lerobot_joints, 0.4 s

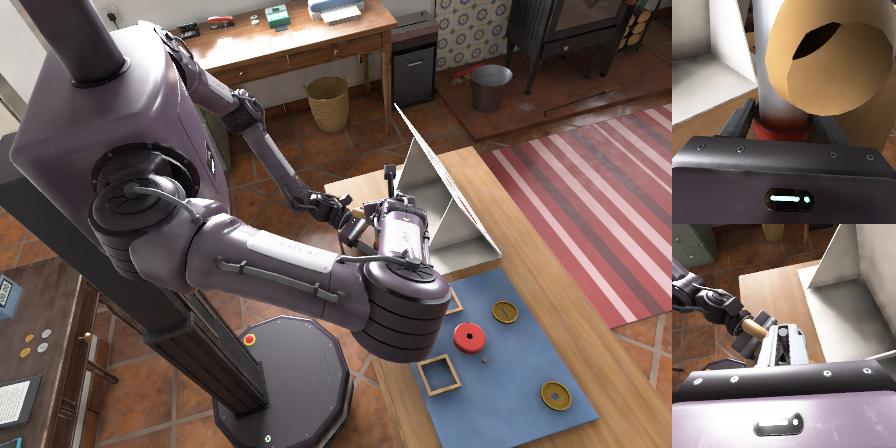R joints 79 38 -118 101 -10 3 -113, 460 31 979, 16 75 -64, 98 -20 0, 11. L joints 27 30 -98 61 37 22 -125, 457 33 811, 60 -76 -24, -79 -62 0, 70. Torso joints 878. Base. Camera 237 -579 1703, 10 63 -77, 94 -30 -13
{"right_j1.pos": 78.6, "right_j2.pos": 38.3, "right_j3.pos": -118.1, "right_j4.pos": 101.0, "right_j5.pos": -9.8, "right_j6.pos": 3.3, "right_j7.pos": -113.1, "right_grip.pos": 10, "left_j1.pos": 26.8, "left_j2.pos": 29.6, "left_j3.pos": -98.4, "left_j4.pos": 60.7, "left_j5.pos": 37.0, "left_j6.pos": 21.6, "left_j7.pos": -125.3, "left_grip.pos": 63, "t1.pos": 878.0, "forward.pos": 0.0, "left.pos": 0.0, "turn_left.pos": 0.0}

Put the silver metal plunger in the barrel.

{"right_j1.pos": 78.5, "right_j2.pos": 38.2, "right_j3.pos": -118.1, "right_j4.pos": 100.8, "right_j5.pos": -9.7, "right_j6.pos": 3.3, "right_j7.pos": -113.1, "right_grip.pos": 31, "left_j1.pos": 26.9, "left_j2.pos": 29.6, "left_j3.pos": -98.6, "left_j4.pos": 60.8, "left_j5.pos": 36.7, "left_j6.pos": 21.3, "left_j7.pos": -125.4, "left_grip.pos": 54, "t1.pos": 877.8, "forward.pos": 0.1, "left.pos": 0.1, "turn_left.pos": 0.0}
